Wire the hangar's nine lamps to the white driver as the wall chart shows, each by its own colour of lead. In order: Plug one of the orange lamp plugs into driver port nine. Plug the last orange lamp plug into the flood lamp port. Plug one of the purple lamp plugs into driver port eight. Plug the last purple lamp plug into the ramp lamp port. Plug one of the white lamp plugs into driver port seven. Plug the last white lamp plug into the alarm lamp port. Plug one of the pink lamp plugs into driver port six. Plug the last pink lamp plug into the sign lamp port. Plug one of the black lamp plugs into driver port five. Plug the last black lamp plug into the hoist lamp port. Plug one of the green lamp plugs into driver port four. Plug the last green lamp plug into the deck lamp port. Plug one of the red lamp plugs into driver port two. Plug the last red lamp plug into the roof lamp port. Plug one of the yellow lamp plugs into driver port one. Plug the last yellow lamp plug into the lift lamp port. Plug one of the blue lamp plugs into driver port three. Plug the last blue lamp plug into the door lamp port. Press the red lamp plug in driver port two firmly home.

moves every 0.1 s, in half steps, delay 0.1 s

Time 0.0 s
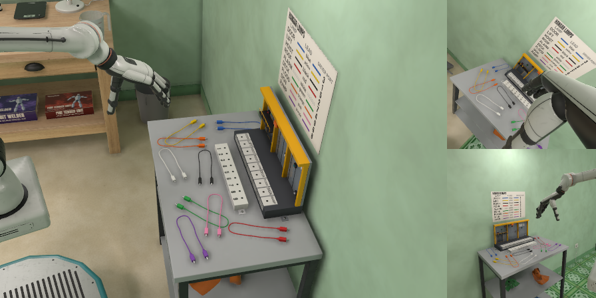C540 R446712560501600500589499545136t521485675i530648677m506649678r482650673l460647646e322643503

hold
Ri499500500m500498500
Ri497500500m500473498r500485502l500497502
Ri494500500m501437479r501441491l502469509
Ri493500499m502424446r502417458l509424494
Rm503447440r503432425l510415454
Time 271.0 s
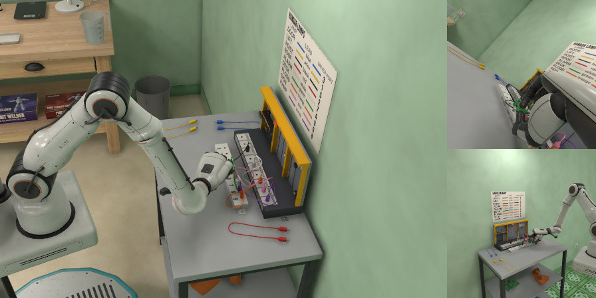C540 R513786558534579550522441578000t525551654i526579656m509564589r486561579l469560572e440663495

R523484509489522475500t502514494i503487493
R522484511487522475500
R522484511485520474500t502512495i503488494
R523484509483520476500t502513494i502487492
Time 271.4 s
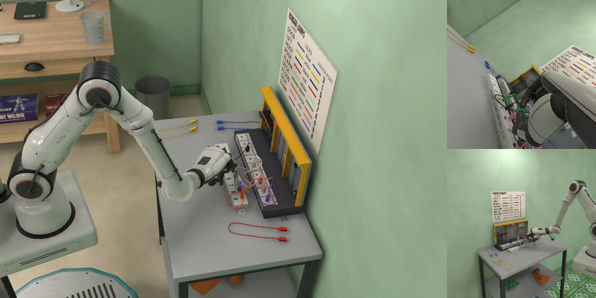C540 R520782559558574534525445580000t525551654i528579657m509564589r486561579l469560572e434658502

R524482511481520475500i501486492
R526484512480518477500
R526486512478518479500t502514494
R528488512476518480500
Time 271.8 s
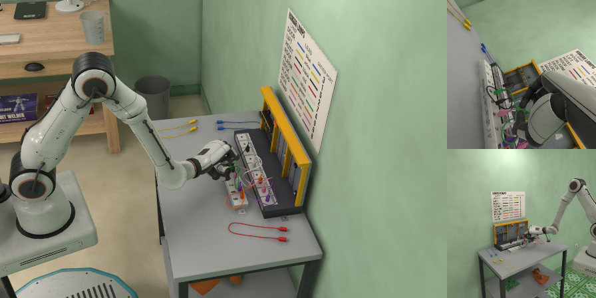C540 R526779560571568516527452583000t525551654i527579657m509564589r486561579l469560572e430656506

R528490514475518482500
R530492514475520484500
R532494515475520484500
R534492515474520488500
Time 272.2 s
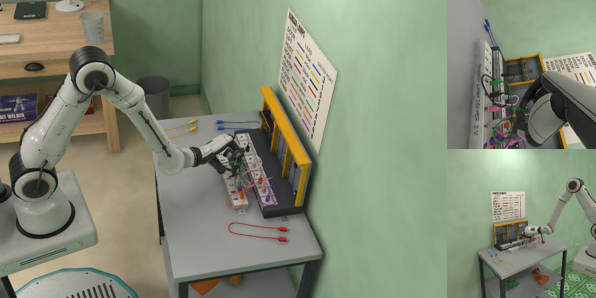C540 R534777562580559490536466587000t525551654i526579657m509564589r486561579l469560572e427657516

R536492516473522490500
R536490516475522495500
R537492516476522497500t501515493i503485492
R535490518480520500500
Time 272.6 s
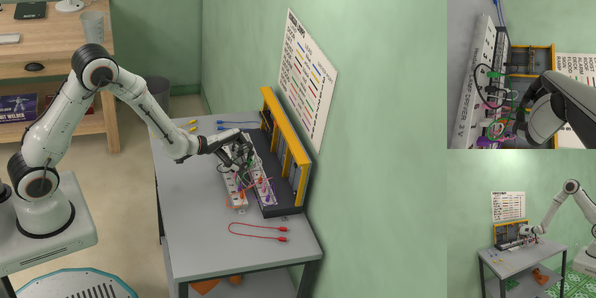C540 R543775564579551466550481585000t525551654i527579657m509564589r486561579l469560572e428660524

R532492515485518503500
R526494512489516504500
R523504509491512504500
R515506507495506505500
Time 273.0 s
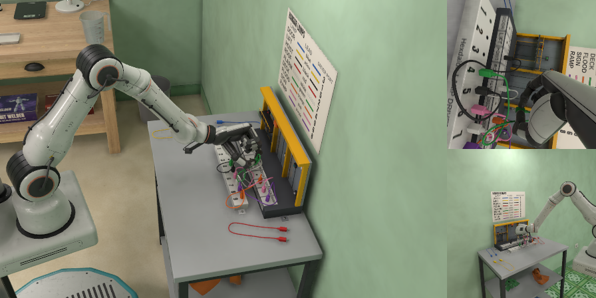C540 R548775565572550452560491580000t525552654i530578657m509564589r486561579l469560572e429662528

R505502503
hold
Rt501511495i499489494
Rt500507497i498493496
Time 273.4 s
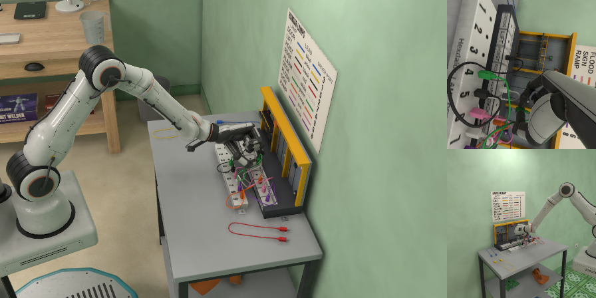C540 R549776566570551450561493579000t525552654i529578657m509564589r486561579l469560572e430664530

hold
hold
R501498496
hold
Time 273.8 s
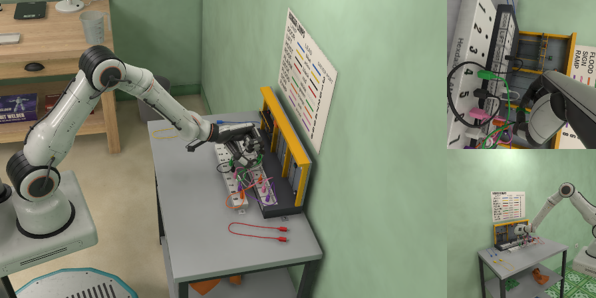C540 R549776566571551450561493579000t524551654i526579657m509564589r486561579l469560572e430664529

hold
R498498498
hold
R498500498t501508497i501491496
R500514498502502500500t501510496i502490495
R500528498506502501500
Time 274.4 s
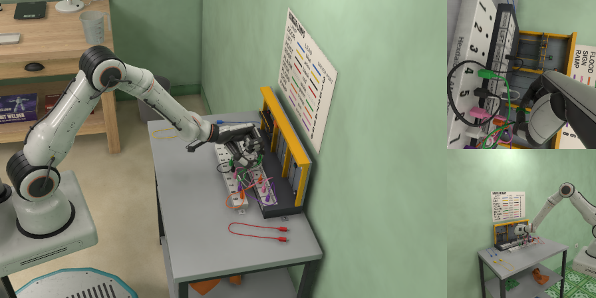C540 R550777566570551450561492579000t524551654i526579657m509564589r486561579l469560572e431665530

R500534498506500501500
R499532496506500501500
R498528498
R498520498
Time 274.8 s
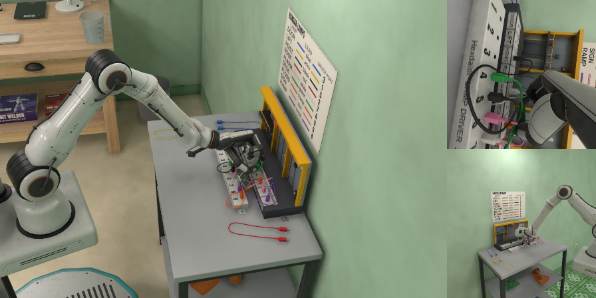C540 R550785566569554452562490578000t524551654i527579657m509564589r486561579l469560572e434668531

R498514500
R498512498
R498510498502498498500
R497508497503500497500
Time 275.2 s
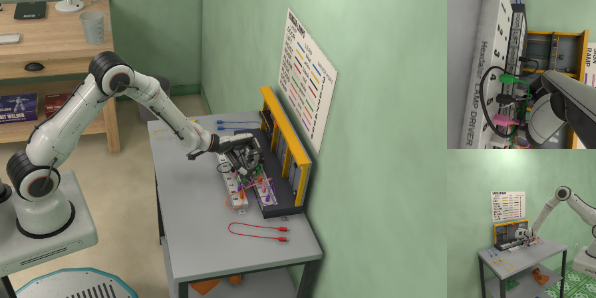C540 R550788566570554452562490578000t524551654i527579657m509564589r486561579l469560572e435670532

R497508497503500497500t501511495i501489494
R497510497502500498500t502513495i502487493
Rt503515493i503485491
Rt503517492i503483490
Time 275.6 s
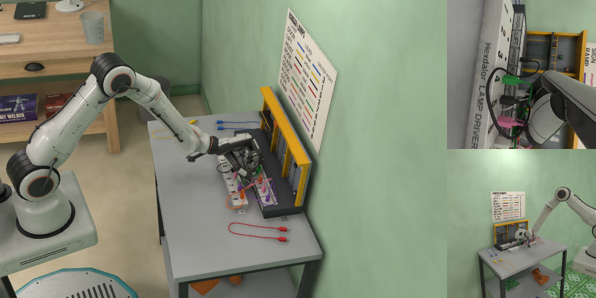C540 R550789566571553453561487578000t523552654i526579657m509564589r486561579l469560572e436671533

R497506495500500500500t504518491i503481489
Rt504520490i503479488
hold
hold
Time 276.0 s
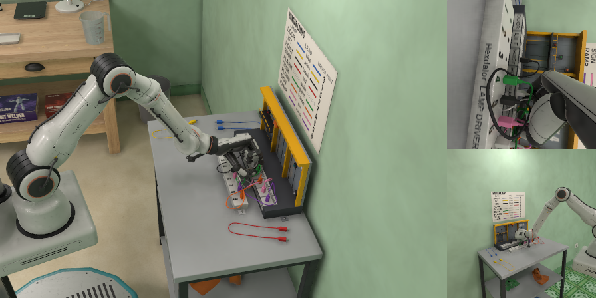C540 R549789566571553454561487578000t523552654i526579657m509564589r486561579l469560572e436671533

R497506495502500498500
R497508493503500497500
R497510493503500497500
R497512493
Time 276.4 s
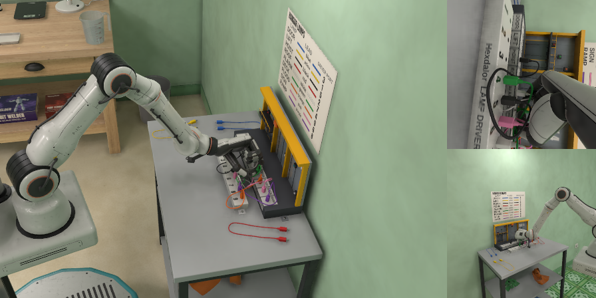C540 R549789566572553455561484578000t523552654i526579657m509564589r486561579l469560572e436671533

R497514493502500498500
R497516493503502497500
R497518493503502497500
R497520493
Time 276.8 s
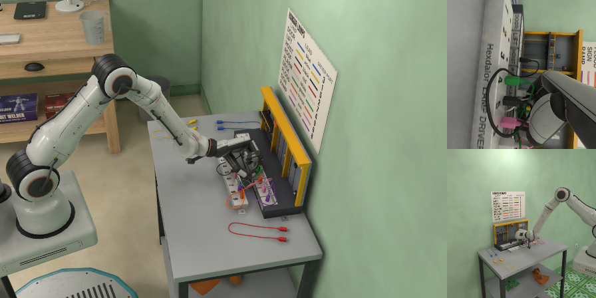C540 R549790566573553456561481577000t522552654i526579658m509564589r486561579l469560572e437672533

hold
hold
R497514493496500501500
R499510496493500505500
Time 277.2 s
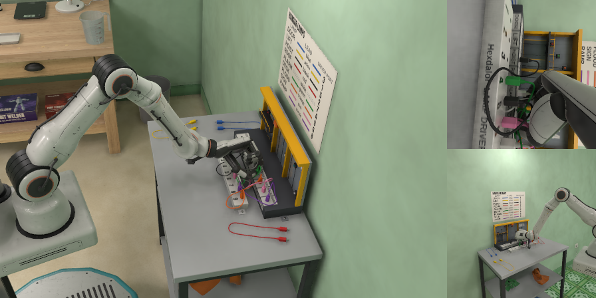C540 R549790566572553456561482577000t522552654i526579658m509564589r486561579l469560572e437672533

R498506498491500506500
R498500498491500504500
hold
R499500496498500500500
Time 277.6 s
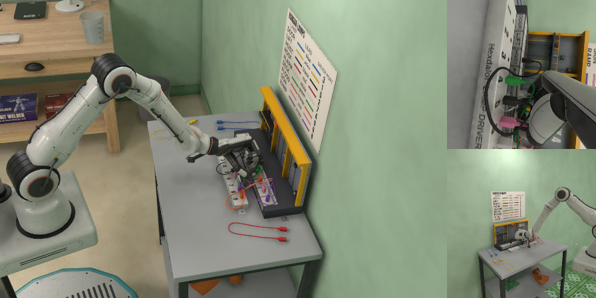C540 R549790566570554453561488578000t522552654i526579658m509564589r486561579l469560572e436671533

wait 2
Rt504518491i504481488m500499502r500500501l501499501
Rt503509495i502491493m500498507r500498506l501498505
Rt502498499i500503498m499501510r500497512l501497509
Rt502494500i499507499m499499513r500499508l501497509
Ri499508500m500497509r500499503l500499503
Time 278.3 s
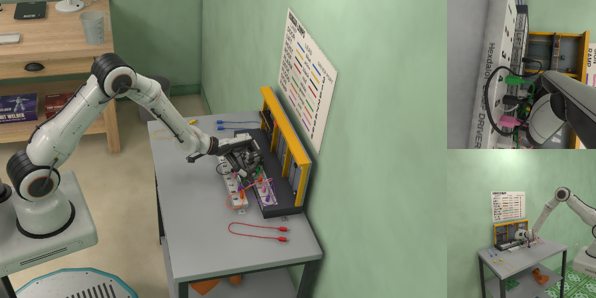C540 R549790566570553453561488578000t523551653i526582656m509563597r486558588l470557579e436671533

Rt501494502m500499508r500500503l500500503
Ri500501500m500501506
Ri500499500m500501503
Rm500500499r500499502l501500502
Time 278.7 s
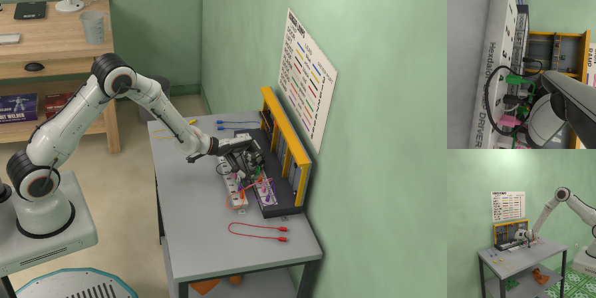C540 R549790566570553453561489578008t524545655i525588656m509561607r486558592l469556583e436671533

Rt501500500
R500498498501500504500
R500494498502500511500t501501500
R500490498501500515500
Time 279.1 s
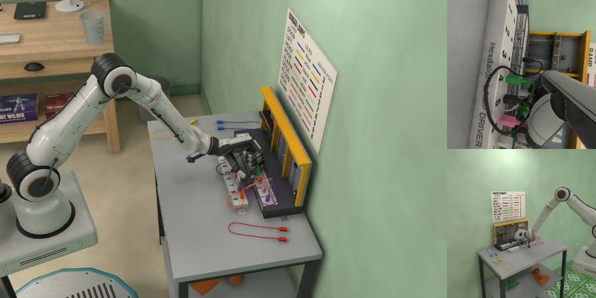C540 R549790566569556453561490578008t524545655i525587656m509562606r486557594l470556585e436670532

R500490498501498515500
R500490498504498511500t500501500
R500494498503498507500
hold
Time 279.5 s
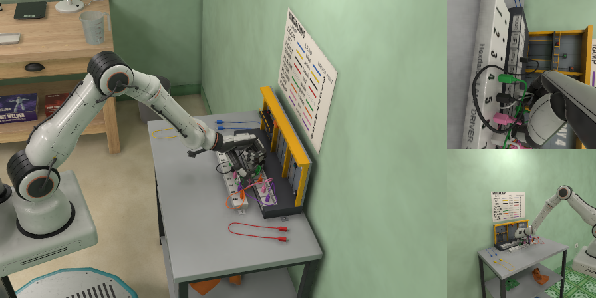C540 R549789566564562454561495579007t525546655i525587656m509562606r486557594l470556585e435668530

hold
hold
Rt499505499i500495500
R500500498
Rt500504500
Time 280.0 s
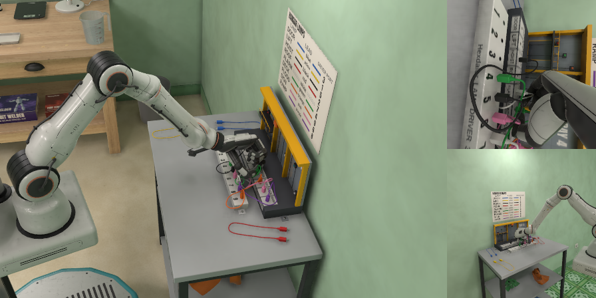C540 R549789566563563455561495579003t524549655i525584657m509561606r486557594l470556585e435668529

Rt500503500i500495500
Rt500497500
Rt500499500i500499500
Rt501506498i501494497m500501498r500500498l500500498
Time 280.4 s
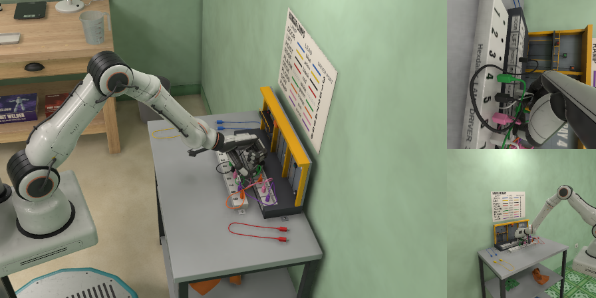C540 R550789566563563455561495579001t524549655i526581657m509561606r486557594l470556585e435668529

Rt502513495i502490494m500500495r500500496l500500496
Rt502516493i503486492r500500496l501500496
Rm500500495r500500496l501501496
Rm500500495r500500496l501501496
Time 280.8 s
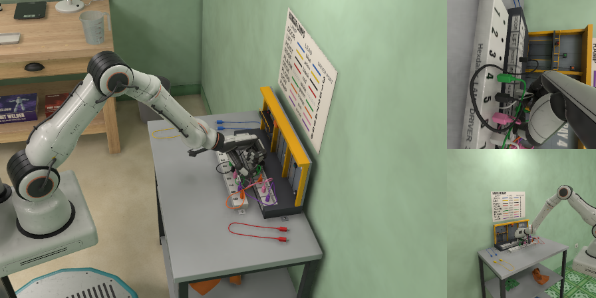C540 R550789566563563455561495579000t525552654i526580656m509561600r486557589l470556580e435668529

Ri502486493m500500496r500500496
Rm500500496r500501496l500501497
Rm500500496r500501496l500501497
R499500496503502497500
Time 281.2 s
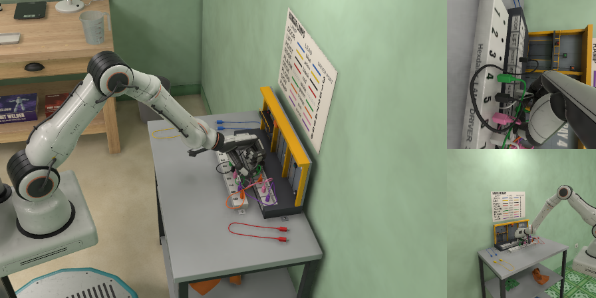C540 R550789566563563455561495579000t524552654i526580656m509562594r487558584l470558576e435668529

R497506493508502491500t502514493m500500496r499501497l500501497
R495510495510500492500
R497512495507500495500m500501497r499502498l500501498
R497512495
